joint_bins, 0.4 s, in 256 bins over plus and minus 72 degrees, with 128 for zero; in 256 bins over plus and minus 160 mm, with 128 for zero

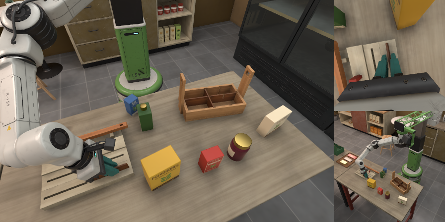R joints 56 75 -111 57 -67 69 -105, 851 -149 50, -6 38 -92, 99 16 0, 13. Torso joints 499. Base. Camera 1107 -31 571, -64 15 -75, 23 97 -1

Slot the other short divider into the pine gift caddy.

128 128 128 128 128 128 128 0 128 128 128 128
